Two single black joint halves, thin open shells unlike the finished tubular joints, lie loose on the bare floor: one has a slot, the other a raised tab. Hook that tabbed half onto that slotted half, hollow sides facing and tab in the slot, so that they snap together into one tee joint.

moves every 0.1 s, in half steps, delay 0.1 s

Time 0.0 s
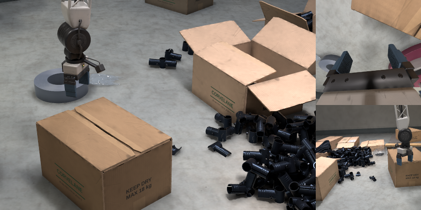C529 R428709665500600500469500405094e437503669

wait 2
Re487500494
Re479498489
Re479498489
Re479498489
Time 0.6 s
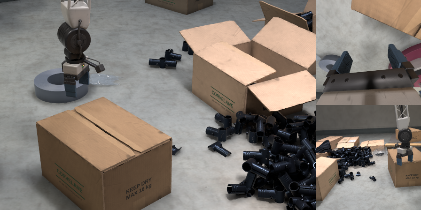C529 R428709665500600500469500405094e433502667

Re477500490
Re477500490
Re476500488
Re476500488
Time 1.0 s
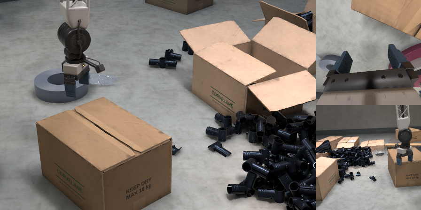C529 R428709665500600500469500405094e428502665

Re474500488
Re474500487
Re474500487
Re474502487
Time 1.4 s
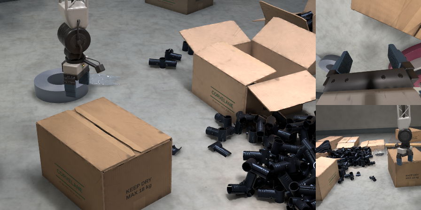C529 R428709665500600500469500405094e423502662

Re471502485
Re471502485
Re471502485
Re471502485
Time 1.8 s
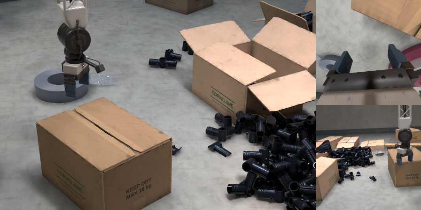C529 R428709665500600500469500405094e418503660

R515500499500502500462e481504484
R542500499500506500500e501504480
R572498498501508502500
R590500496501510502500
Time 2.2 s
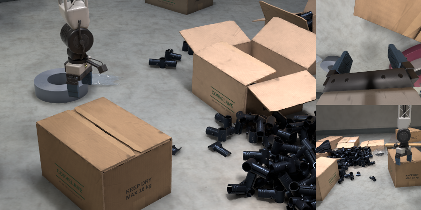C529 R434709665500600500466500406094e416504655

R603500495501512502500
R607504494501514502500
R610504497501514502500
R607506496501512502500
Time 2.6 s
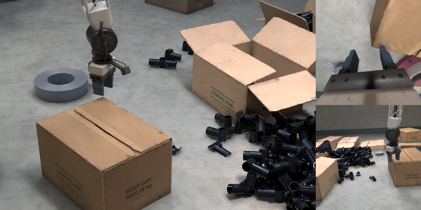C529 R454709664498600501459500409056e422507650

R607506496500512500500
R607510494500514500500
R607512496503514501500
R607514496503514501500
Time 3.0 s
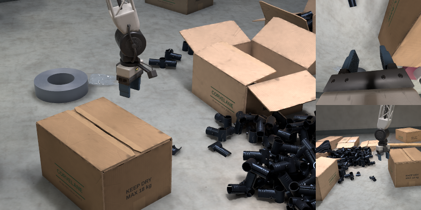C529 R480711663497600501449500414056e432515644

R607518496500512500500
R606522496500512500500
R603524495501514502500
R603528495503514501500
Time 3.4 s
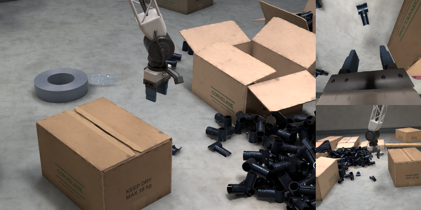C529 R503715662496600503441500419056e439527640

R601532496502512499500
R597538497500512500500
R593542497500512500500
R586548495502512499500e509598484
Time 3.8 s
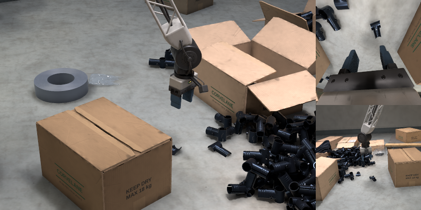C529 R523721661495600504434499425056e444539638

R578550496502512499500e495610481
R564550499502510499500e492604486
R553550499502508499500
R548550497502506499500
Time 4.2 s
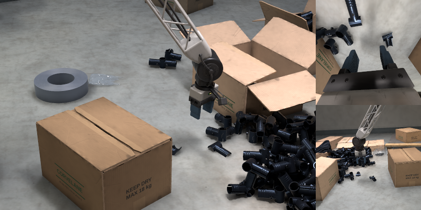C529 R539732660495600505428500431056e445562635

R542552497
R536554499
R528556500e487596494
R522550500e488582496
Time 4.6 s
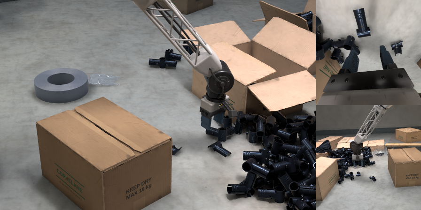C529 R549743660494600506426500433056e445581633

R515542501e492562497
R509524501
hold
R501502502
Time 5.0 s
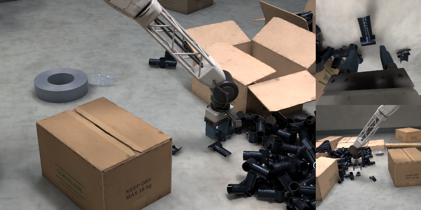C529 R552752660495600506426500433056e443595632

hold
hold
hold
R498516501
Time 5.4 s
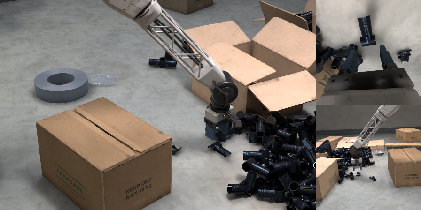C529 R552752660495600506426500433056e443595632

R498532501
R497542499
R500542500500502500500e493548498
R498540501e500538500
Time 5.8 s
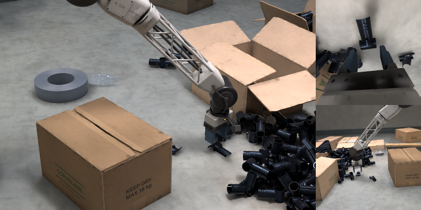C529 R552758660495600506426500433056e441605632

R500532500e496534500
R502524499
R500518500
hold
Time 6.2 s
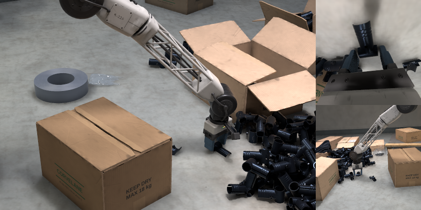C529 R552765660495600506426500433056e440613631

hold
R502498499500500500460
R500502500500500500460
R500500500500500500460
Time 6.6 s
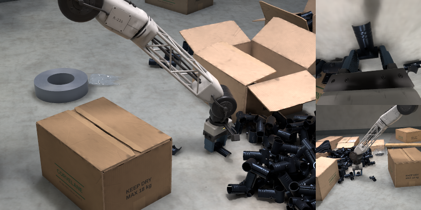C529 R552766660495600506426500433056e440613631

hold
R500500500
hold
hold
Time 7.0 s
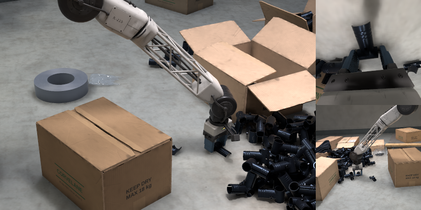C529 R552766660495600506426500433056e440613631

R500500500500500500460
R500500500500500500490
R500500500500500500490
R500500500500500500490
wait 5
R497480499
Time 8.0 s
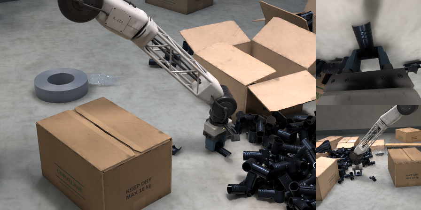C529 R552766660495600506426500433045e440613631

R493462498500498500500
R493456498499488498500
R484470497498474501500
R484474497498454501500
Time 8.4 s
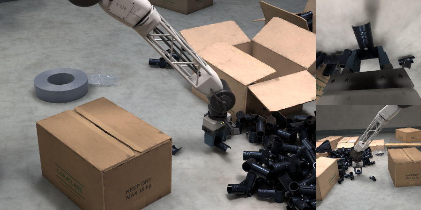C529 R550759660495600505430500429045e443601632

R484476497500438500500
R479478495500424500500
R476478494499412498500
R472480494499406498500
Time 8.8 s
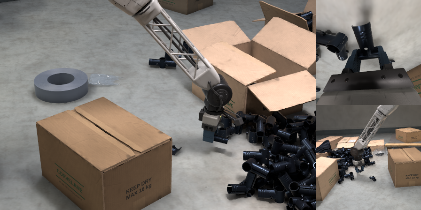C529 R546754659494600502473500404045e445591633

R467482493499406498500
R467486493499406498500
R467488493499404498500
R466490494500404500500e493464505
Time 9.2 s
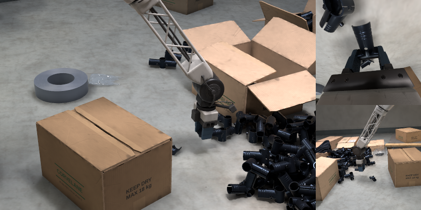C529 R539751657496600498543500410045e446580635

R466490494502406499500
R464494495502406499500
R466496496502406499500
R464498495502404499500
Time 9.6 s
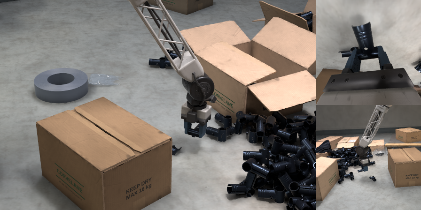C529 R532749656499600497592500460045e445572636

R466498494502406499500
R464502495500408500500
R466502496501408502500
R466504496503412501500
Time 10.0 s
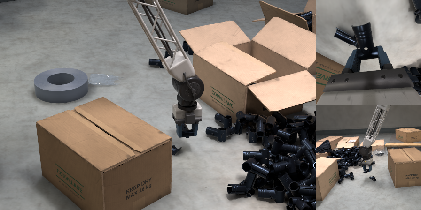C529 R523749655501600498593500537045e445565636

R468506495503418501500
R475506497501428502500
R480506497501442502500
R480512497500464500500
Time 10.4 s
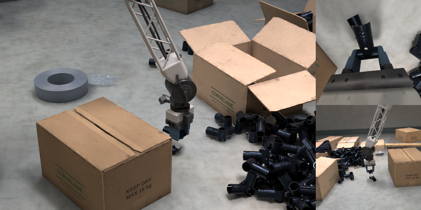C529 R518750654500600499564500577045e444563636

R481518496500482500500
R486516497500492500500
R496508500
hold
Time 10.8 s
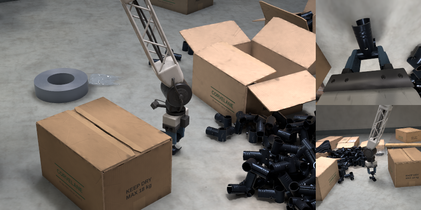C529 R515753653501600499553500585045e444565636

hold
hold
R500512500
R501524497
R499528498
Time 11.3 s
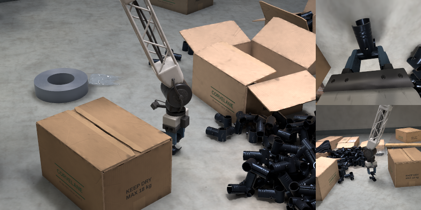C529 R515754654501600499553500585045e444566636

R502524499
R500520500
R502514499
R500512500
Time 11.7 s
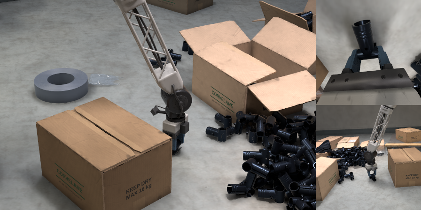C529 R515760653500600499553500585045e443572636

R500512500
R501508502
R500506500
R500506500
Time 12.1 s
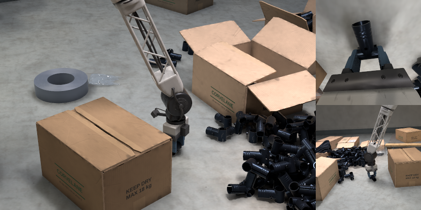C529 R515762653501600499553500585045e443574636

R500506500
R500506500
hold
R497496499
R497486499
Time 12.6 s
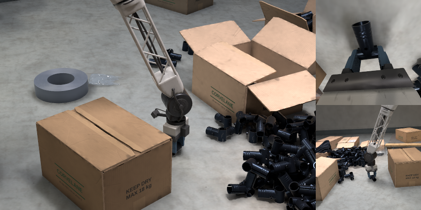C529 R515762653500600500553500585045e443575636

R500486500
hold
hold
hold
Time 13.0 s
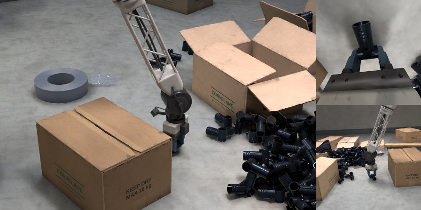C529 R515761653501600499553500585045e443572636

R500504500
R500508500
R500510500
R503506501500498500515
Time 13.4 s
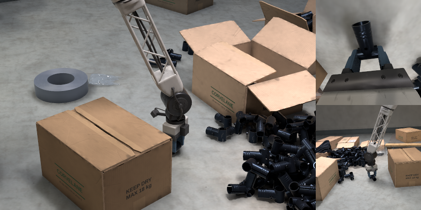C529 R515762653501600499553500585045e443574636

R500504500
hold
hold
hold
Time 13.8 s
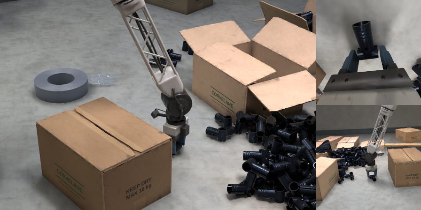C529 R515762653500600499552500585060e443575636

hold
R500498500
R500482500
R500462500
R500442500e500442500
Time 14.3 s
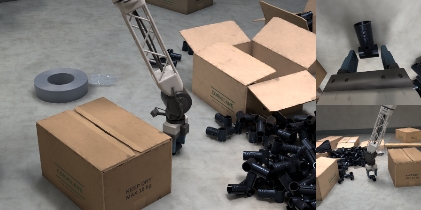C529 R515758653501600499552500585060e443570636

R500432500
R500424500
R500420500
R500430500
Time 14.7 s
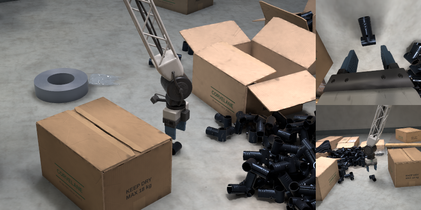C529 R515745653501600499552500585060e444558636

R503446501
R500470500
hold
hold
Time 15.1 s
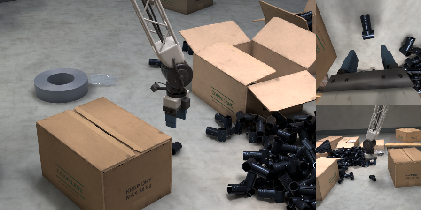C529 R515735653501600499552500585060e444546636

hold
hold
hold
hold
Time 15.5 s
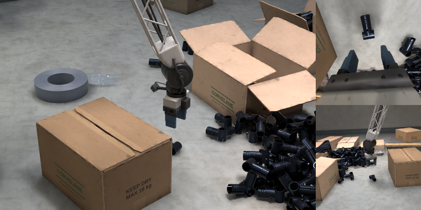C529 R515735653500600499552500585060e444547636

hold
hold
hold
hold
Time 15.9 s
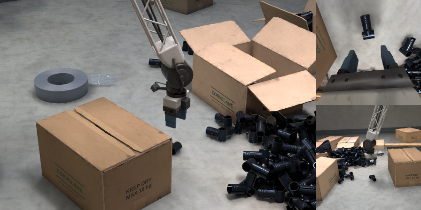C529 R515735653500600499552500585060e444547636

done
